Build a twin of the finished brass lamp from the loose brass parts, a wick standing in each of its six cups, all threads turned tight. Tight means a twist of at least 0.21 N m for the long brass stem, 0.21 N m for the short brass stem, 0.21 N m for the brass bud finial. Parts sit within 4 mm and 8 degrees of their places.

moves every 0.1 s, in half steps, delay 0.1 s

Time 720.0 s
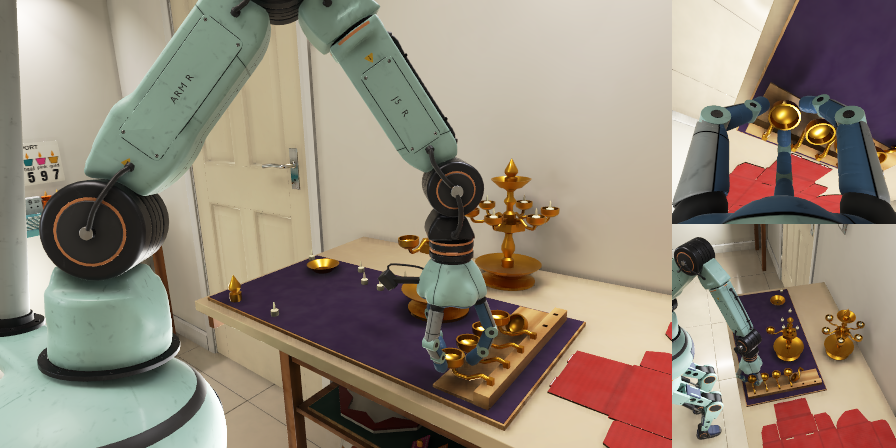C516 R536594398501600499568500573035t500476647i522513647m478513647e482464402

Rt500504497i493496496m507496496
Rt500505497i491495496m508495496
Rt500506498i492496497
hold
hold
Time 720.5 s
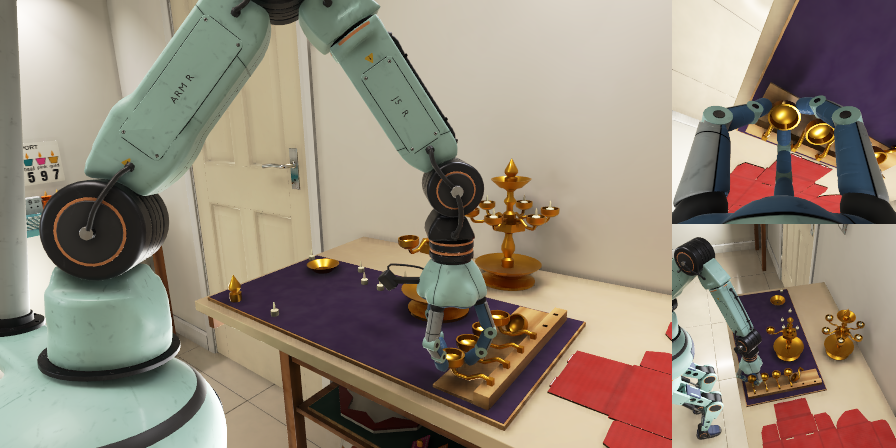C516 R536594398501600499568500573034t500476646i522512646m478513646e482464402

R500492500
R500484500
R500476500
R500468500
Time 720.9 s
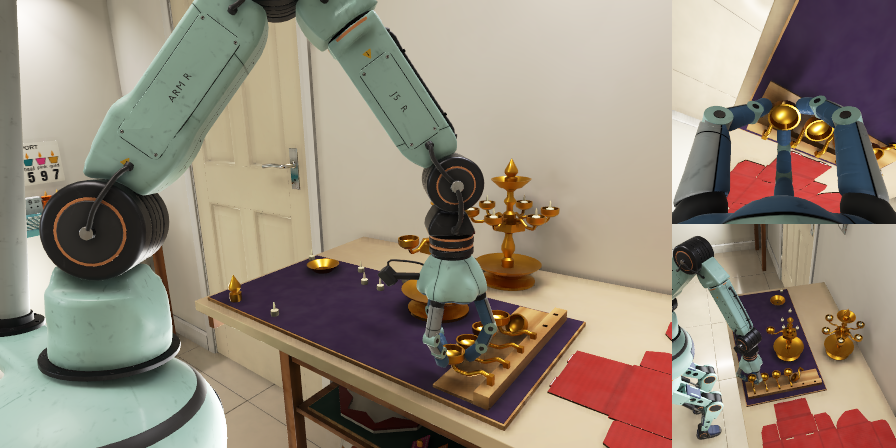C516 R536591398501600499568500573034t500476646i521512646m478513646e480462402

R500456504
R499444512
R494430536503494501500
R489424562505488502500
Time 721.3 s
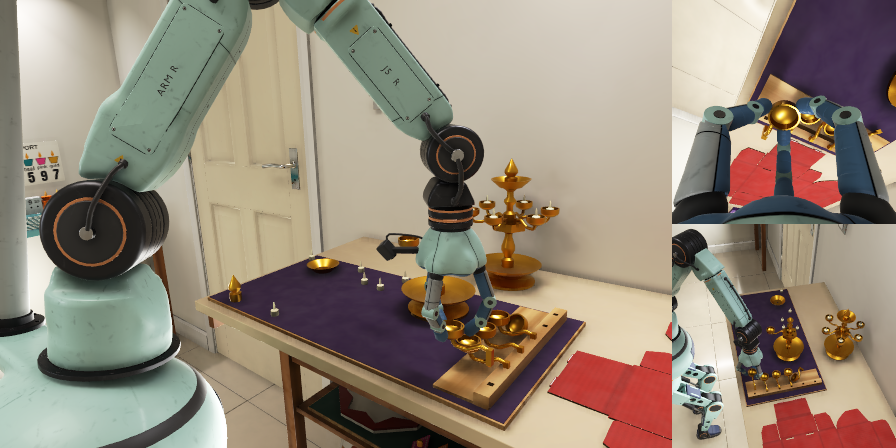C516 R536579401501600500567500574034t500476646i521512646m478513646e472457402

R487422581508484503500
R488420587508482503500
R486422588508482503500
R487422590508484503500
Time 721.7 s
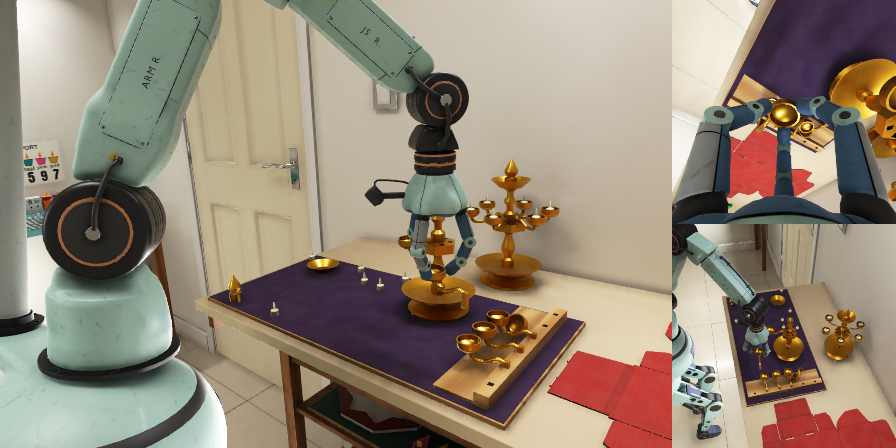C516 R532562420499600505557497582030t500477646i519512646m480511645e462452405

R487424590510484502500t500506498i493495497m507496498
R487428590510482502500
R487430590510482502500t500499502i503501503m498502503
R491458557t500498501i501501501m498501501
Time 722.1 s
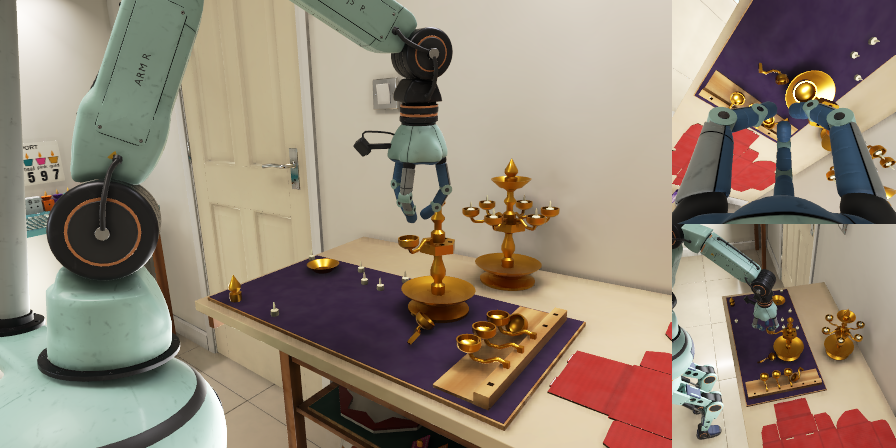C516 R529545440497599511546492588017t500482645i514508644m486508644e455450407

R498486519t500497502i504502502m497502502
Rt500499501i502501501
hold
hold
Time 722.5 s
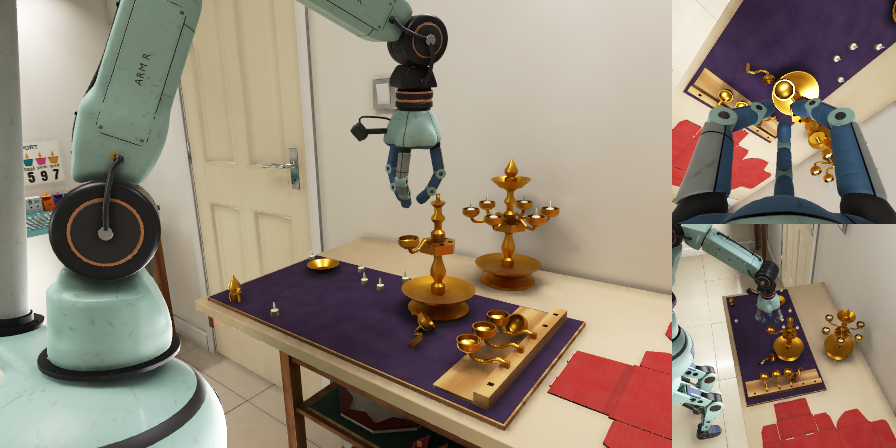C516 R529543442497599512545491589024t500480646i517510646m483510646e455450407

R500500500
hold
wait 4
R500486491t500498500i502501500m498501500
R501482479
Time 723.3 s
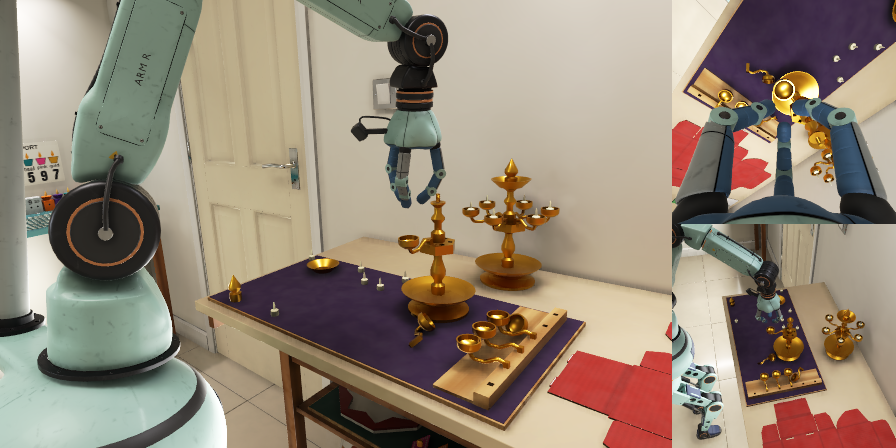C516 R529542441497599512545491589024t500480647i518510646m483510646e455450407

R504520461499498503500
R505568445497496503500
R507594439497496503500
R505598445497496503500
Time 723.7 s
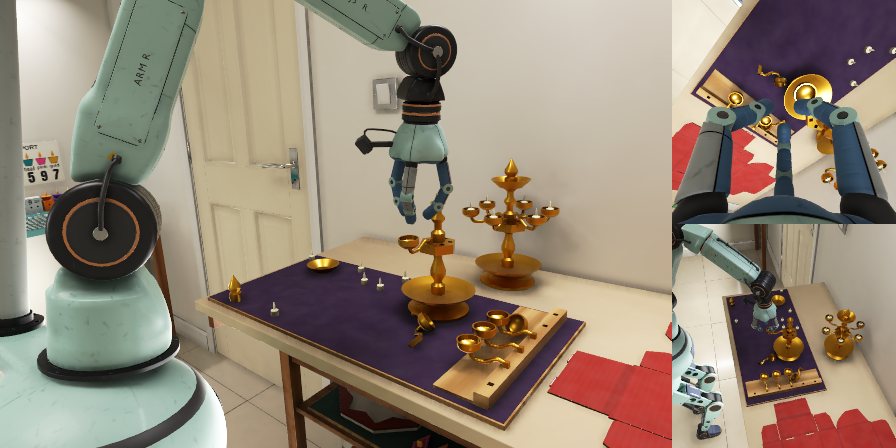C516 R530554431494599511544493590028t500478647i519511646m481511646e459451406

R503606459498496505500
R501608473497496503500
R501606482497496503500
R500596487
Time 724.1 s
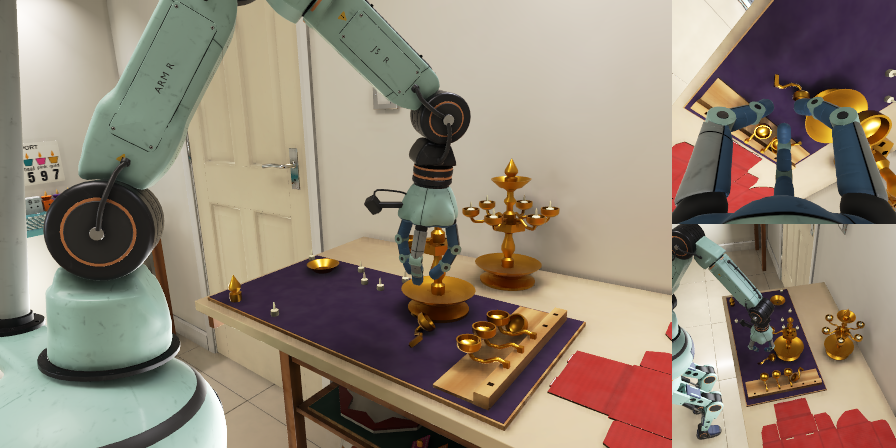C516 R530577424490599509541496591028t500478647i519511646m481511646e472458408

R500574491498498501500
R500550496
R496542500
R495542503
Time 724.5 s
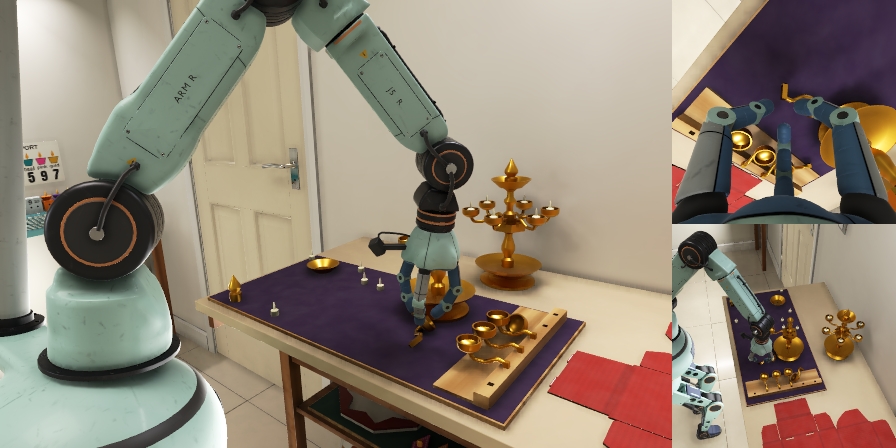C516 R530591423489599508540497592028t500478647i519511646m481511646e480464410

R497526503
hold
hold
hold
